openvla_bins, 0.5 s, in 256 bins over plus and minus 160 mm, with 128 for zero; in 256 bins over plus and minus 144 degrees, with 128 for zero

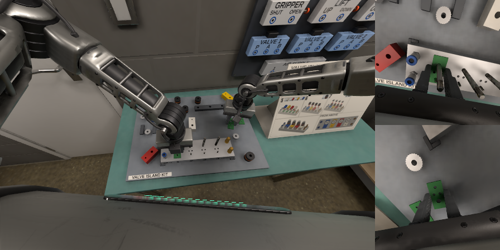R 206 -13 585, 0 54 84, -98 -17 11, 27. L -40 95 482, 0 54 84, 100 -7 4, 27. Base. Head 4 57. Camera 1328, 0 -54 -84

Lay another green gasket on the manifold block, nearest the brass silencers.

125 115 98 128 128 127 0 128 121 117 128 128 128 97 128 128 128 128 128
